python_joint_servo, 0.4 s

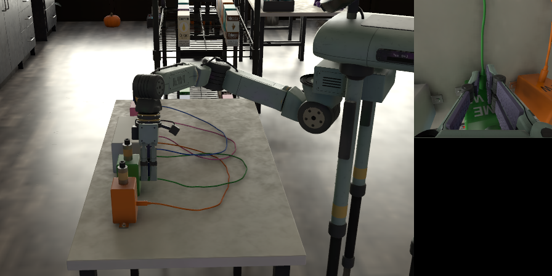R joints 1 103 -82 90 108 -86 62, 582 434 53, -9 20 -98, -48 85 22, 11. Torso joints 581. Base. Camera -204 1655 793, 41 -82 -40, -90 -44 0
arm.servo_j([0.016, 1.792, -1.424, 1.578, 1.877, -1.507, 1.081])
arm.gripper.move(0.011)
torso.move(0.581)
base.move(0.000, 0.000, 0.000)

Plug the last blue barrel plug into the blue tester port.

arm.servo_j([0.038, 1.793, -1.413, 1.632, 1.876, -1.501, 1.123])
arm.gripper.move(0.000)
